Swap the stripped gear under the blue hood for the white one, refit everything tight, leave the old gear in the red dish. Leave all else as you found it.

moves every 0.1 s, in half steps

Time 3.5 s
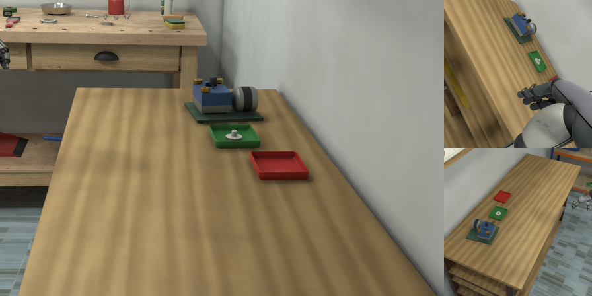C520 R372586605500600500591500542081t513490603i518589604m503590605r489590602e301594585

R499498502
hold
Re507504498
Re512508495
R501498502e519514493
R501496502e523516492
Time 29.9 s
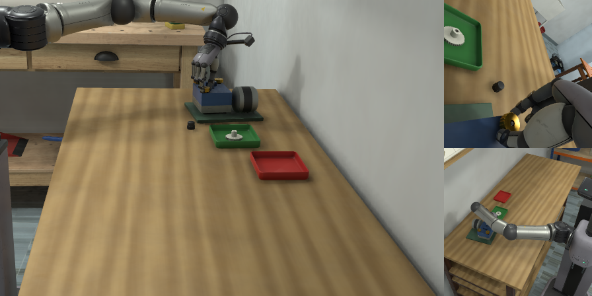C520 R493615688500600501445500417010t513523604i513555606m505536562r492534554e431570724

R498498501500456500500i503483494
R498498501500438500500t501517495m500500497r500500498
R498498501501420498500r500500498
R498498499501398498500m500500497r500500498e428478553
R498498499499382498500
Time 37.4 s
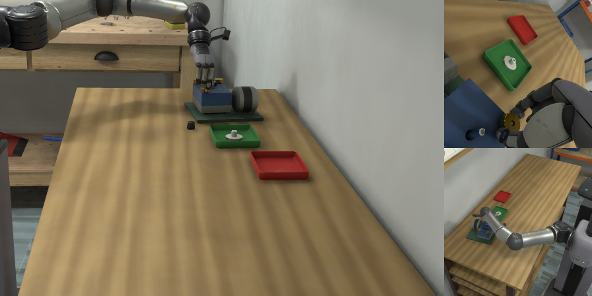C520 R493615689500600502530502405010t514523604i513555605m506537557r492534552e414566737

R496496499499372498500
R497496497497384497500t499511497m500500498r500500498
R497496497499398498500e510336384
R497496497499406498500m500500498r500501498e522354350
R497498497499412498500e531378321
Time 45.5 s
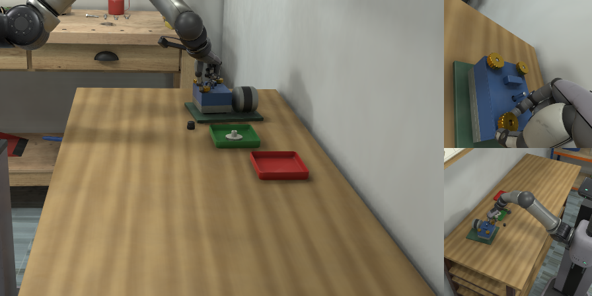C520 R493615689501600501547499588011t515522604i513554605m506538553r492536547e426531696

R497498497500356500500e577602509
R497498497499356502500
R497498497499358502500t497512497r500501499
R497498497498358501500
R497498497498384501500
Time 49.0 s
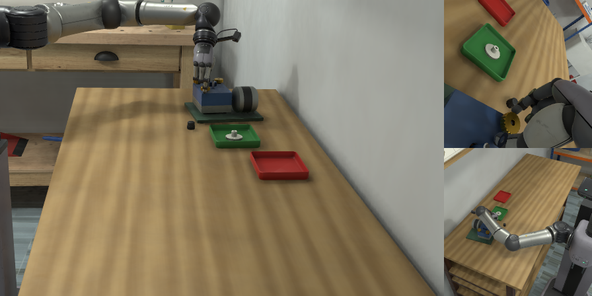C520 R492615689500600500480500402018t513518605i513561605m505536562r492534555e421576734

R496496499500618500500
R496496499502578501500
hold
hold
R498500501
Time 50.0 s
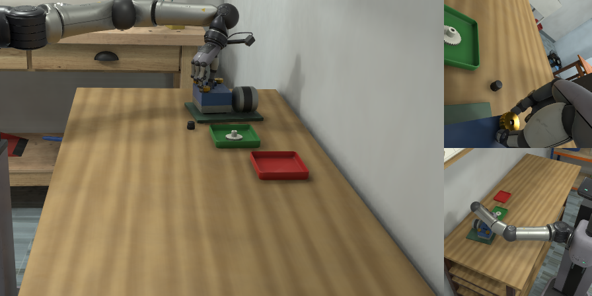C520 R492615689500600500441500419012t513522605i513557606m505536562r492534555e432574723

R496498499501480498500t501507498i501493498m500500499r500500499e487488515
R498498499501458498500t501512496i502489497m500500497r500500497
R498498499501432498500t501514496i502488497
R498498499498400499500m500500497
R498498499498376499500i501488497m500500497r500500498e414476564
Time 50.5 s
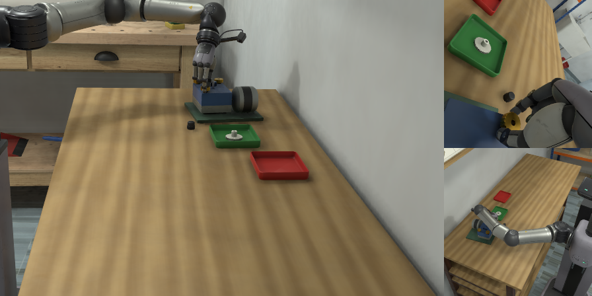C520 R493615689500600501484501401010t513524604i513556605m505537559r492534552e424571731

R496498499498364499500r500500498
R496496499498362499500m500500497r500500498
R496496499499368498500e446390498
R497496497499374498500m500500498r500500498
R499498498499388498500m500500498
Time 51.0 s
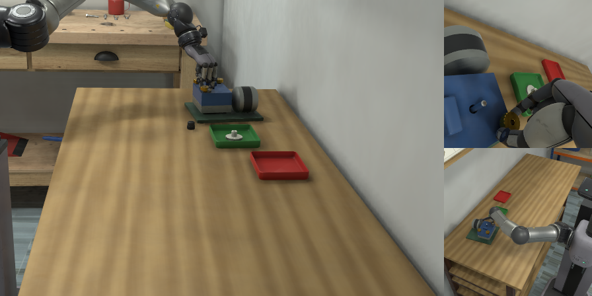C520 R492615689500600501575501434010t514524605i512556605m505537555r492534549e409552735

R499498498499398498500e516336369
R499498498499406498500t499513496m500501498r500501499e527358335
R499498498499408498500e533384307
R499498498498410499500t499509498i502492498r500501499e532420303
R499498498498408499500t498506499i501496499r500501499e530460350
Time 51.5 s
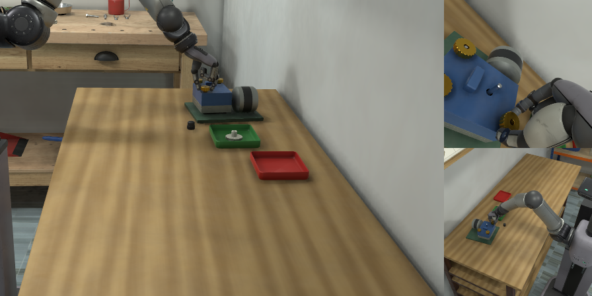C520 R492615689500600501600500498011t514523605i513556605m505538553r492535548e414522700

R499500498498394499500t498507498i501494498m500500501r500501500e532498420
R500498500499376498500t498509498i501492498e545528489
R499498502499364498500t498510497i501491498r500501500e562556529
R500498500501358498500t499511497i502490498e575580548
R500498500500358500500t499513496i501489497m500500499e583602550
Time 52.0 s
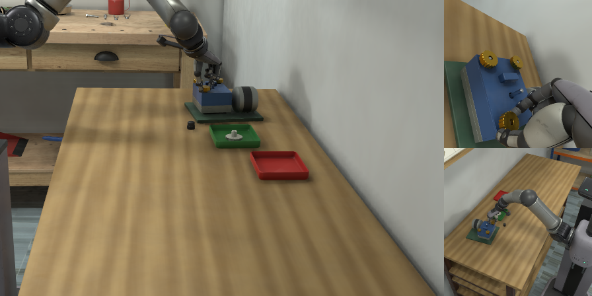C520 R492615689501600500560499580011t513523605i513555605m505538554r492536548e424528694

R498498499500356500500t499514496r500500499e580604524
R496498499500356500500
R496498499499356502500i502489497
R496498499499358502500e553574464
R498498499498362501500
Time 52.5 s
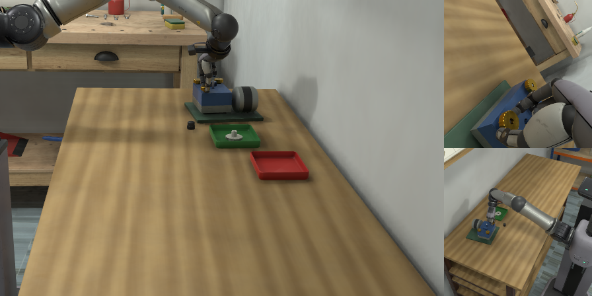C520 R492615689501600501458499591010t514524605i513556605m505538553r492536547e438546693

R496498499498396501500
R496498499498442501500
hold
hold
R498498499t499509498i501491498
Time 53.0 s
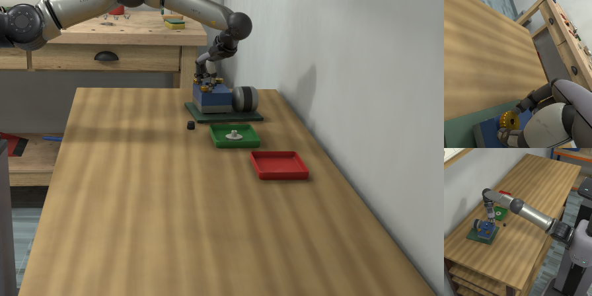C520 R492615688500600501429500570010t513524604i513556605m505538553r492536547e442553691

Rt499505499i501495499
Rm500500501r500500501
Rt499504499i501495499
R498498499500504500500t500502499i500498499
R498498499500512500500t500499500i499500500m500500499r500500499
R498498501500548500500t500498500i500501500m500500499r500500499
R498498501500588500500t500497500i500502500e476458516
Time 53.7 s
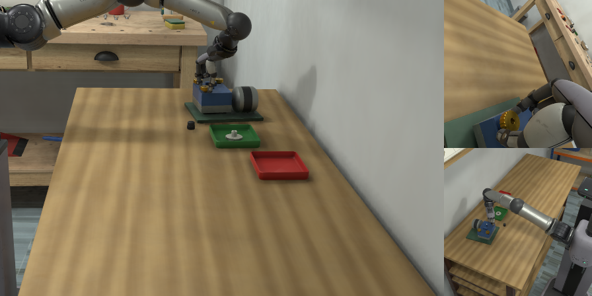C520 R492615688500600500436500577013t512523605i513558606m505538553r492536547e441552691

R498498501500618500500t500496500i500504500
R496498499500632500500
R496498499500634500500t500497500i500501500m500499504r500499504e449442545
R496498499500636500500m500500505r500498505
R498498501500634500500m500500505r500498506
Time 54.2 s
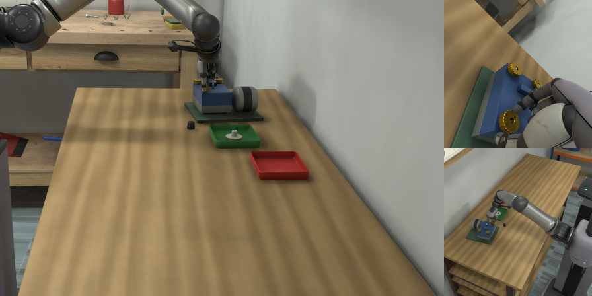C520 R492615688500600501526499596018t512518604i513561606m505537556r492535550e432539699

R498498501500634500500m500500505r500499505e435466570
R498498501500634500500m500500505
R496498499500634500500m500500502r500500502
R496498499500630500500m500500502
R496498499500624500500r500500501e441524587
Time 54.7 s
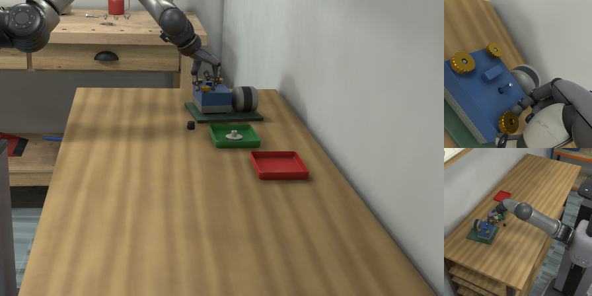C520 R492615688500600501596500528019t512518604i513561606m505537561r492534555e418534715

R498498501498614499500
R499498502498604499500e458572590
R501498502501598498500e468606591
R500498500501598498500
R500500500500602500500
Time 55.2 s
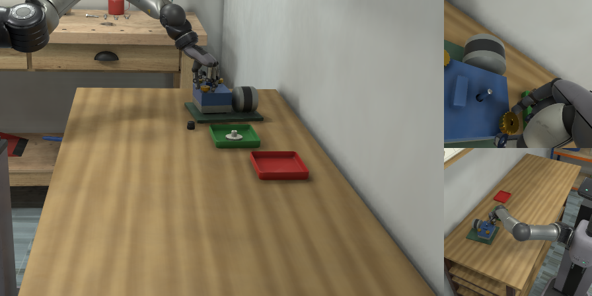C520 R492615689500600501587500451019t512518604i513561606m505537562r492534555e409551735

R498500499500610500500e509636538
R499498498500620500500
R499498498500630500500
R499496498500634500500e572560461
R499498498500636500500
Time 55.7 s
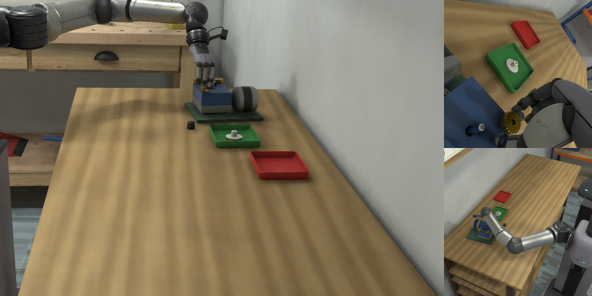C520 R492615689499600501515501401019t512518604i513561606m505537562r492534555e416574737

R499498498500636500500
R497498497500626500500
R497496497500586500500
hold
hold
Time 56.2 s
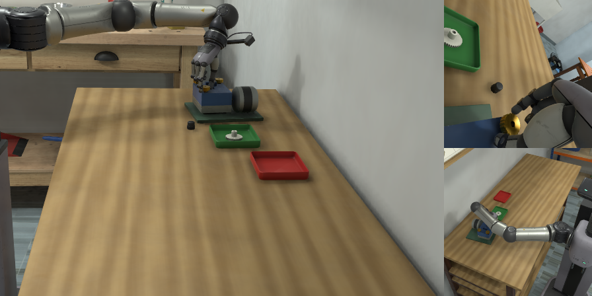C520 R492615688500600499441499419019t512518604i513561606m505537562r492534555e431575723

hold
R498500501
Rt500505500i500494500
Re502494499
R498498499500498500500t500505500i500494500
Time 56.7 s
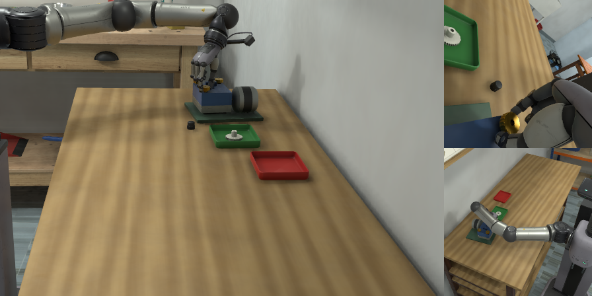C520 R492615688500600500440500420014t512521605i513557606m505537562r492534555e432575723

R498498499500494500500t500505500i500496500e498484501
R498500499500484500500t501504499i501494498e489482509
R498498501501462498500t501509498i501490497m500500498r500500498
R498498501501438498500t501512496i502487495m500500497
R498498501501406498500i502487496r500500497e432494561
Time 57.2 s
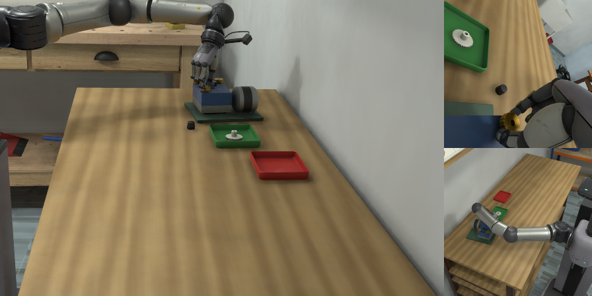C520 R492615688500600501457501410011t513523604i512555605m505537560r492534554e427571727

R498498501500380500500t500512496i502486496m500500497
R498498501498364499500r500500498
R498496501499360498500t500512497m500500497r500500498
R498496499499366498500e442398505
R498496499499372498500m500500497r500500498
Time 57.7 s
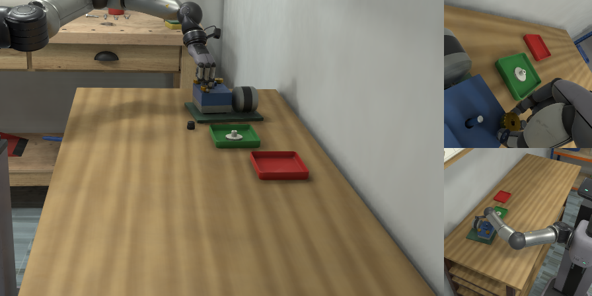C520 R492615689500600502550502414010t513523604i512555605m506537556r492534551e411560737

R499496498497386497500
R496496499497396497500m500500498r500500498e510332376
R496498499499406498500e523350340
R497498497499408498500e532376309
R497498497500410500500m500501499r500501499e535412302
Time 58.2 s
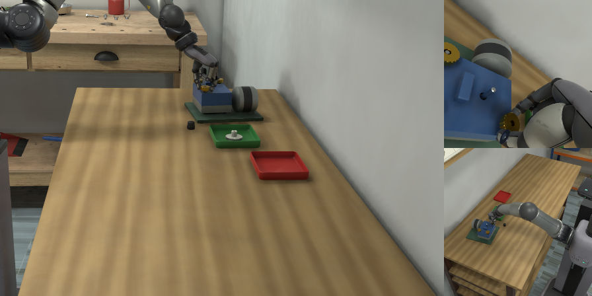C520 R492615689500600501597500476011t512523604i513554605m506537554r492534549e412527711

R497498497498408499500e531452340
R496498499498398499500e533490405
R498498499499380498500e541522475
R498498499501366498500r500501499e558552522
R500498500501360498500e574578547
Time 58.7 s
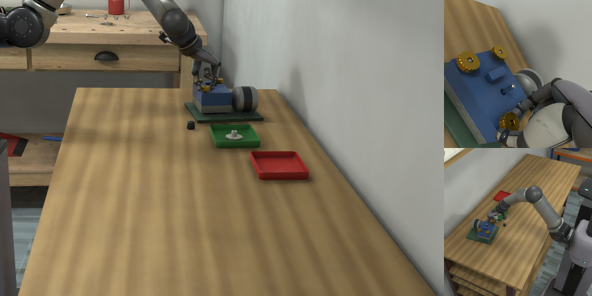C520 R492615689500600501584500554011t514523604i513555605m506538553r492535548e420524692

R498498499500358500500e583600552
R498496499500356500500e581604531
R497498497500356500500
R497498497500356500500t497513496e563580471
R497498497500358500500
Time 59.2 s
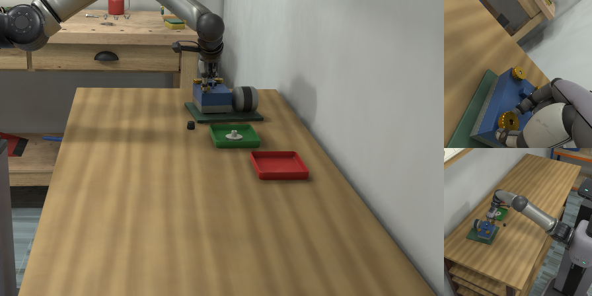C520 R492615689501600501493499600011t514523604i513554605m506538553r492536547e436543695

R497498497498358501500
R499498498498388501500
R499496498498434501500
hold
hold
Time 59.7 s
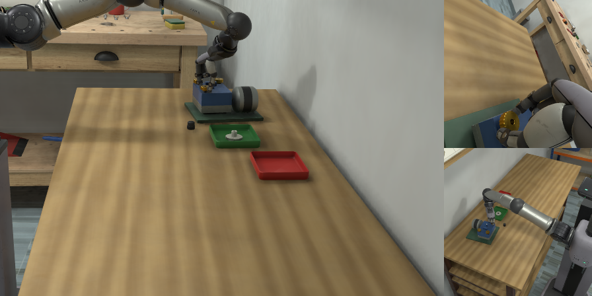C520 R492615689500600502430499571010t513524604i512555605m506538553r492536547e442553690

hold
R498498499498504501500t499508498i502490497
R498498499498518501500t500502499i501497499
R498498499498558501500t500499500i500501500e486476512
R498496499498600501500t500498500i499502500
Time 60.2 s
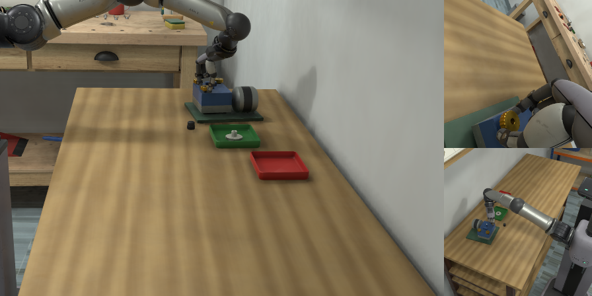C520 R492615689500600501438499579012t513523604i513557605m506538553r492536547e441551691

R498496499498628501500t500497500i499503500
R496496499500638500500t500496500i500503500e452436540
R496496499500640500500
R496498499500640500500m500499504r500499503
R498498501500640500500m500500505r500498505e435458570
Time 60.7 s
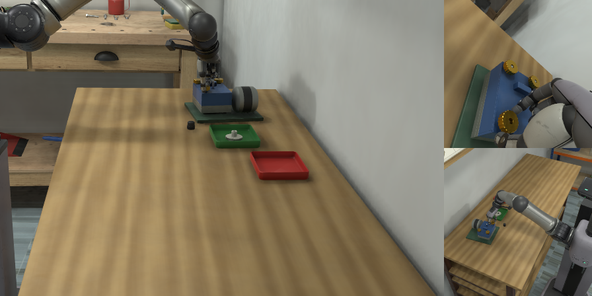C520 R493614689500600501535499594018t513519604i512561606m506537554r492535548e431538700

R496498499499640502500m500500505r500498506
R496498501499640502500m500500505r500499505
R496500501500638500500m500499504
R496500501500628500500r500500502e434518587
R498498499500614500500
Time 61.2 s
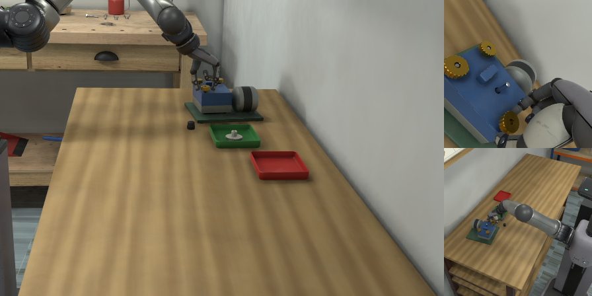C520 R492615688500600501599500516018t513518604i513561606m506536561r492534555e416535718

R500498500498604499500m500500501
R500498500498598499500e466582586
R499498502499596498500
R499498502501598498500
R500498500501608498500e503644553
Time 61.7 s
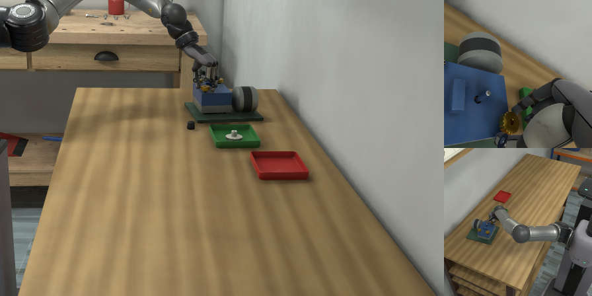C520 R492615689500600500583500444018t513518604i513561606m506536562r492533555e409553736

R501498498502618501500
R499498498500628500500
R499498498500630500500e567578472
R497496497498598499500
R497496497498554499500
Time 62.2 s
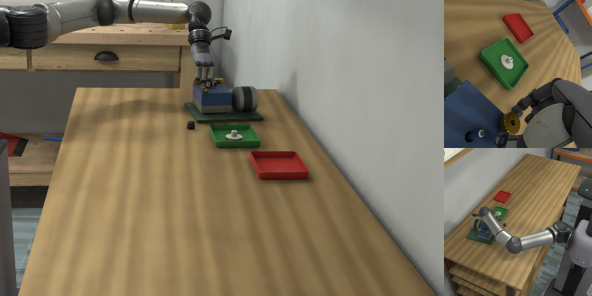C520 R493615689500600500509500400018t513518604i513561606m506536562r492534555e417575736

hold
hold
hold
Rt500502501i500495500
R498500499502496499500t500504501i500494500
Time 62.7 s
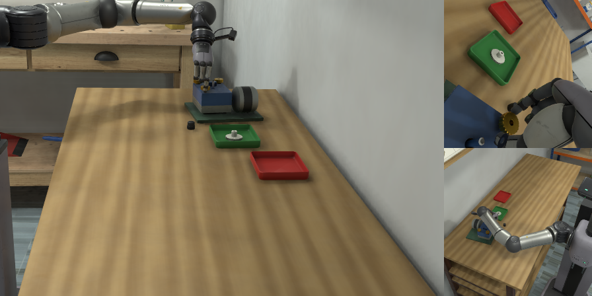C520 R492614689500600500501500400017t513519604i513560606m506536562r492534555e419575735

R498500499501492498500i500494500
R498498499500484500500t500505500i500496500
R498498499500464500500t500504499i500495499
R498498499500442500500t500508498i501491497m500500498r500501499
R498498501500412500500t501513496i503486495m500500497r500500497e454454522
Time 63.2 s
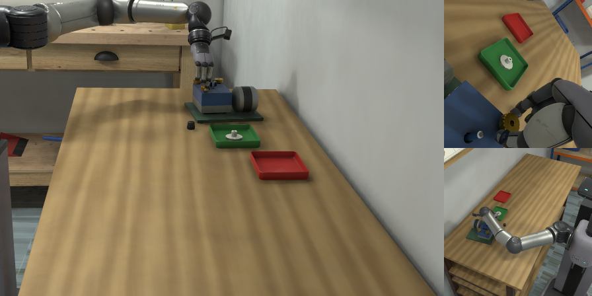C520 R492615688500600500520500402011t513522605i512555606m506536562r492534555e415573737

R498498501501390498500i502487496e454426513
R498498499499384498500t500513496i502486496m500500497r500500498
R496496499499390498500m500500497r500500498
R496498499499398498500t500512497r500500498e503354436
R497498497498402499500m500500497r500500498
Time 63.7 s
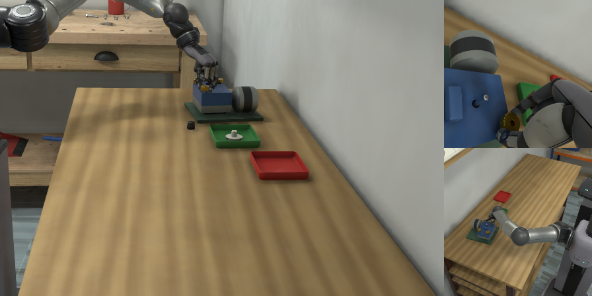C520 R492615689500600501585500448010t513523604i512555605m506537557r492534551e409550734

R497498497498404499500e529380396
R497498497498398499500m500500497r500500498
R496498499499386498500e548446404
R498498499499376498500
R498498499499370498500m500501499r500501499
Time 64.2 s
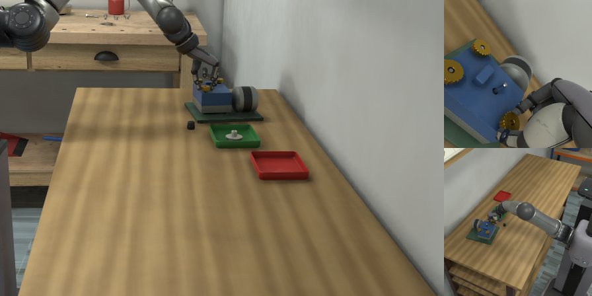C520 R492615689500600501597500525010t514523604i513555606m506537554r492534549e417531713

R499498498499366498500
R499498498501366498500e573536438
R499498498500366500500e571554452
R498498499498366499500t498513496r500501499e570572469
R496498499498364501500
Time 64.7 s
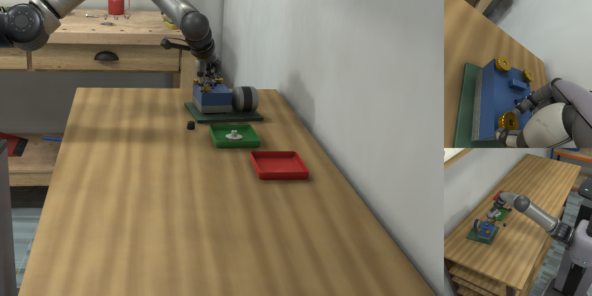C520 R492614689501600501532499595011t515522605i513554605m506538553r492535548e431538699

R497498497498364501500e558572465
R497498497498366501500
R497500497498366501500
R499498498498390501500
R499498498499434502500
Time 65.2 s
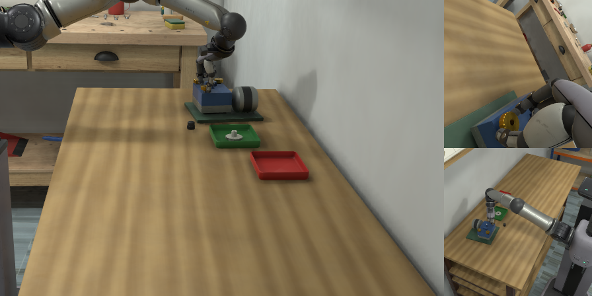C520 R492615689501600501438499579011t514523604i513554605m506538553r492536547e441552692

hold
R499498498498492499500
hold
hold
hold
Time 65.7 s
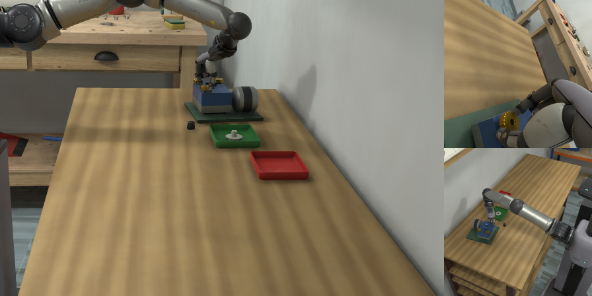C520 R492615689501600502429499571010t513523604i512555606m506538553r492536547e442553691

R499490498t498510497i502486496
R498480499i502487496
R498470499t498509498i502488496
R498464499t498508498
R497472497t500509498i502489497
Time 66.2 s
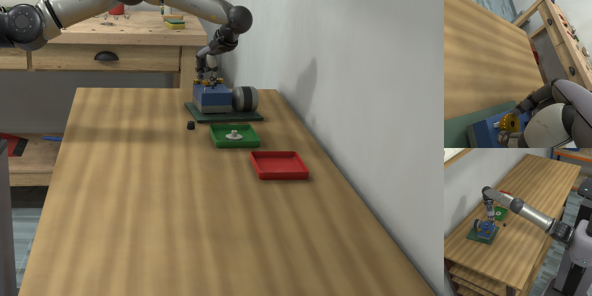C520 R493610689501600501429500571011t510522604i513553605m506538553r492536547e441552691

Ri501491498
Rt502510498
hold
hold
Rt502509498
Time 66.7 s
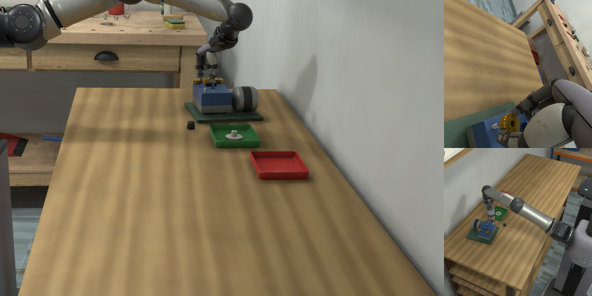C520 R492609688500600501429500571011t511522604i513554606m506538553r492536547e441551691

hold
R496498501
hold
hold
hold
R505498491500538500500
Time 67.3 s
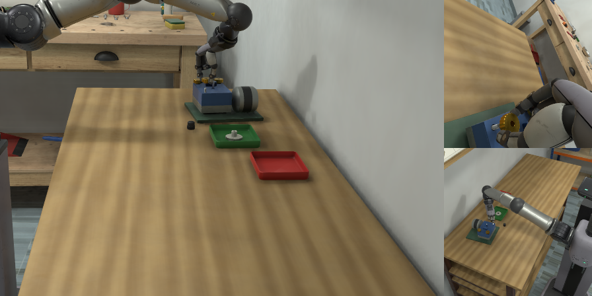C520 R492609688500600501430500571011t512522604i513554606m506538553r492536547e441551691

R514500481500578500500
R520502475500608500500
R523504471499614502500e485480514
R525504472500616500500i502491497e485484529
R525506472500616500500t502508498e481484534
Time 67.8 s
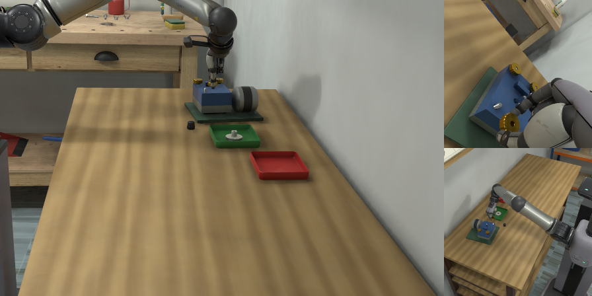C520 R497610683500600500502500600011t512522604i513554605m506538553r492536547e438546692

R525508472500618500500e477478535
R523510471500616500500i501492498
R523514471500616500500
R525518472498616499500
R525528474498616499500e479502550
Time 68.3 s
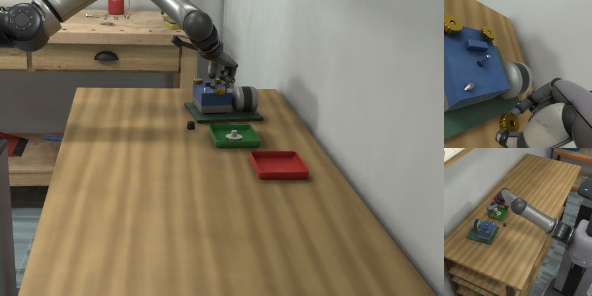C520 R503613676500600501579500561012t513522604i513554605m506538553r492536547e433542701

R522538475498610499500e485514550
R516552482500582500500e496522534
R508564488500552500500e508526515
R504570495
R501568498
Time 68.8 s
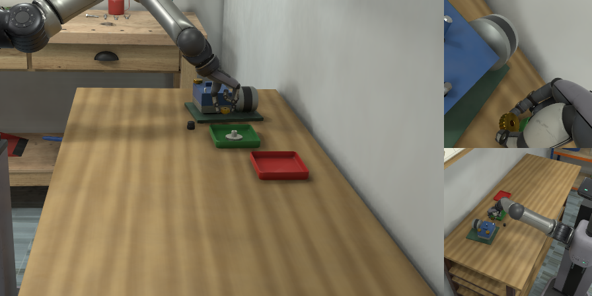C520 R506626673500600501599500517012t513522604i513554605m506538553r492536547e433546707

R498558501
R498546501
R498526501
hold
R498502501
